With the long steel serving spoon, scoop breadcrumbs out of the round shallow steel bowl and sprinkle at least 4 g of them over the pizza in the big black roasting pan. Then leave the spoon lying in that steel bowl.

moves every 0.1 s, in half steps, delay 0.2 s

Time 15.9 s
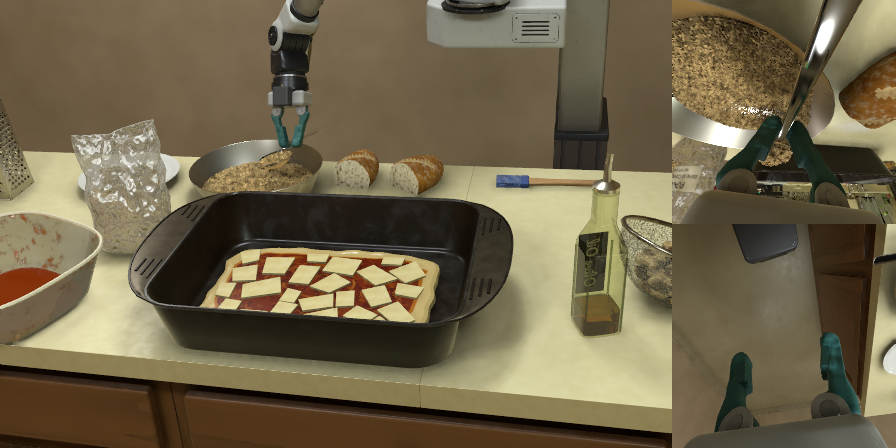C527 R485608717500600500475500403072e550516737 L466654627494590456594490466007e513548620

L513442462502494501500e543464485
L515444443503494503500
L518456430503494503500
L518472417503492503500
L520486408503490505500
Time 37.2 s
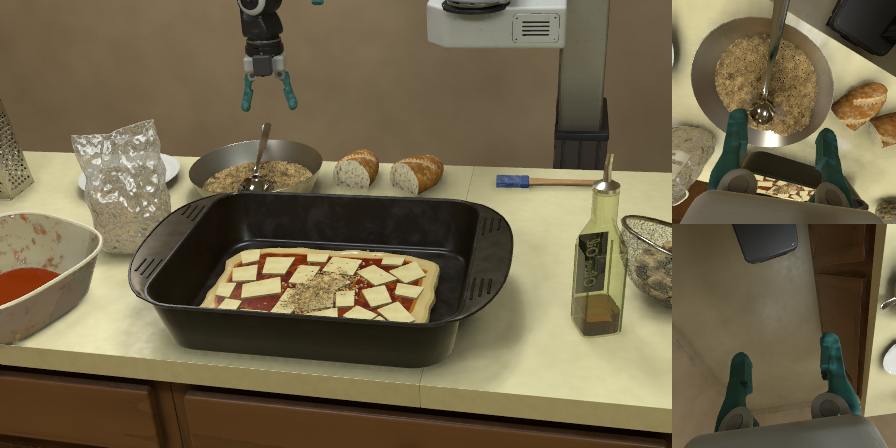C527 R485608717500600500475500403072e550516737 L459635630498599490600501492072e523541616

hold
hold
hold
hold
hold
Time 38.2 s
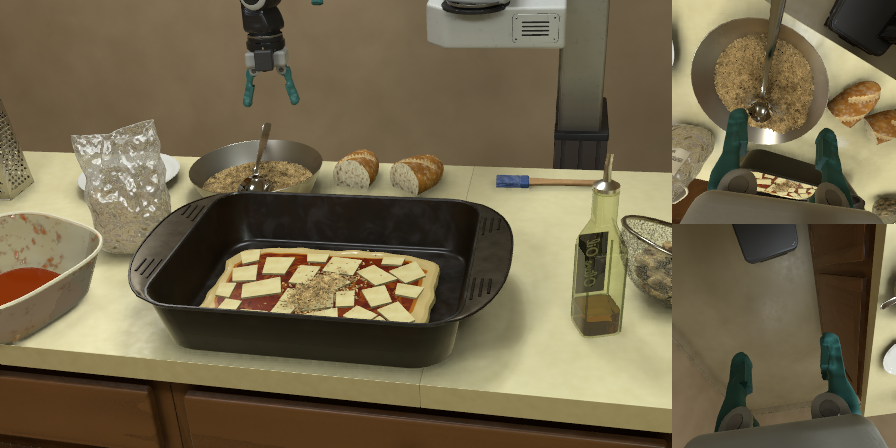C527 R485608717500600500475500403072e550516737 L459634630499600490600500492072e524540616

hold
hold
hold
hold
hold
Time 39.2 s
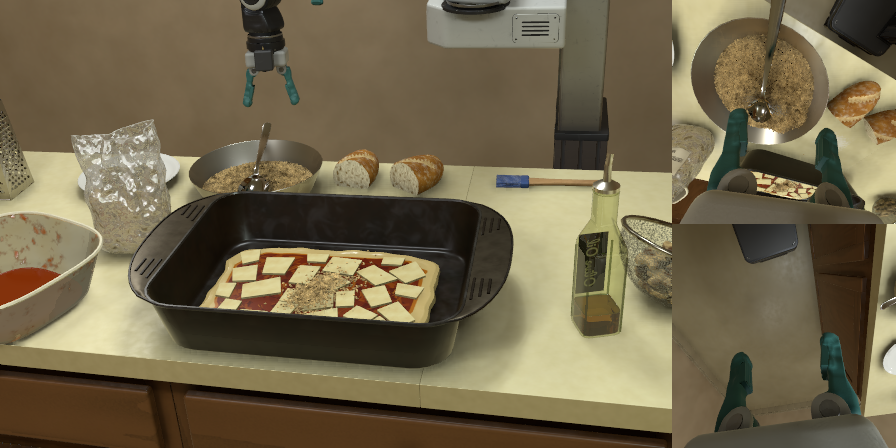C527 R485608717500600500475500403072e550516737 L459634630499600490600500492072e524540616

hold
hold
hold
hold
hold
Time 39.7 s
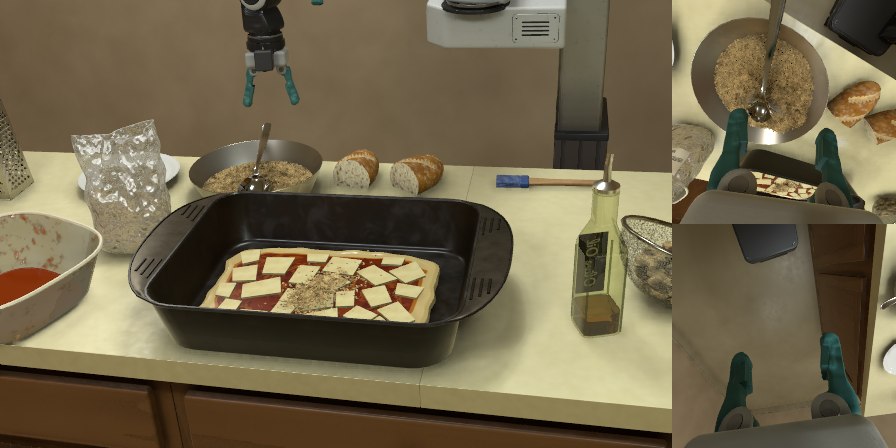C527 R485608717500600500475500403072e550516737 L459634630499600490600500492072e524540616

hold
hold
hold
hold
hold
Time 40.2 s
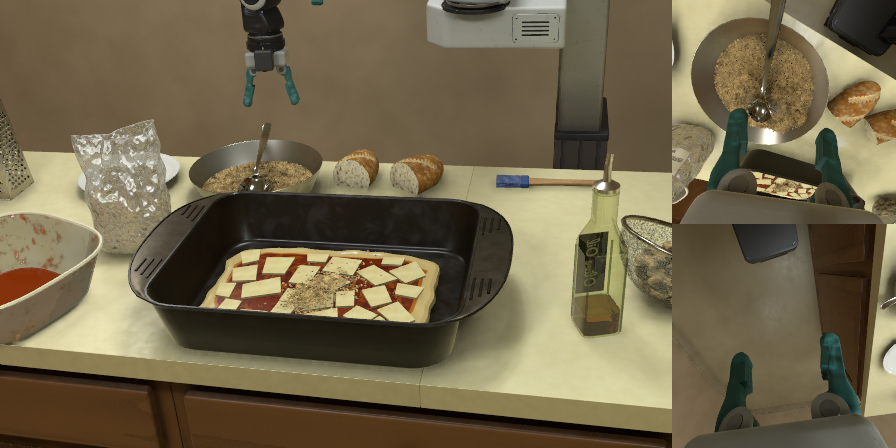C527 R485608717500600500475500403072e550516737 L459634630499600490600500492072e524540616

hold
hold
hold
hold
hold
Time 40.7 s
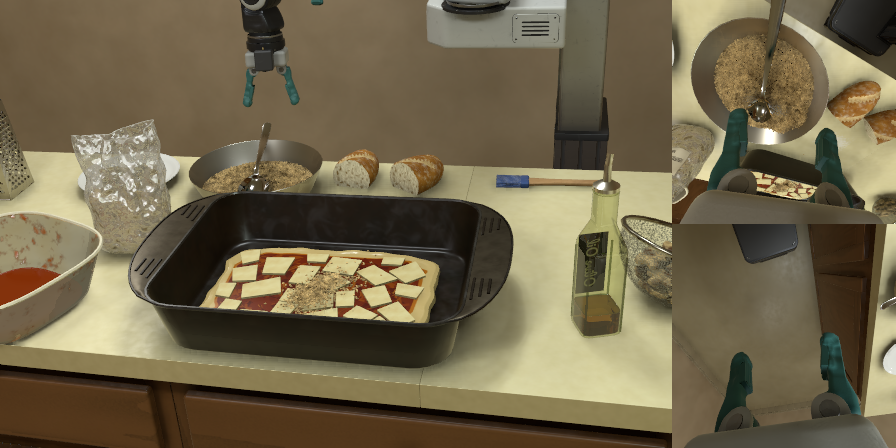C527 R485608717500600500475500403072e550516737 L459634630499600490600500492072e524540616

hold
hold
hold
hold
hold
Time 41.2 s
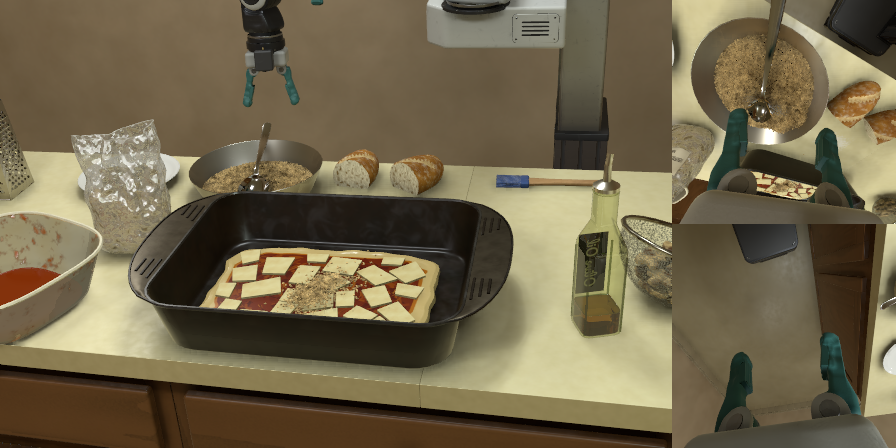C527 R485608717500600500475500403072e550516737 L459634630499600490600500492072e524540616

done
